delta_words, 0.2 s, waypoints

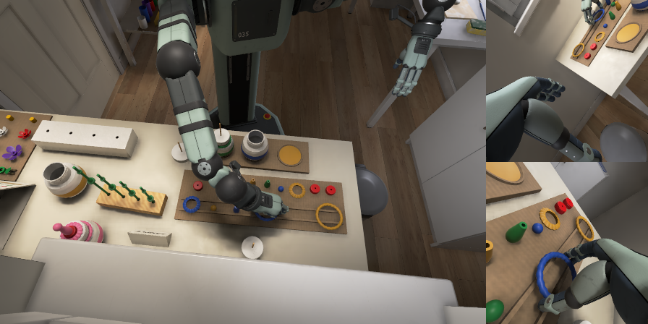R 83 694 216, 1 100 -1, 100 -1 -5, 67, tips 13 -1 105, 19 81 107, 5 77 105, -8 35 47. L 453 519 551, 0 100 -1, 26 1 97, 81, tips 12 15 101, 17 -94 101, 4 -95 103, -10 -95 100. Base. Camera 1478, 2 88 47, 100 -2 0

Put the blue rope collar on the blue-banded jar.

R left 9 up 54 away 54 tipaway 0 close 15t500506500i500500500m500493500r500500500 L right 1 tipleft 1t500501500i500500499r500500500 B500500499
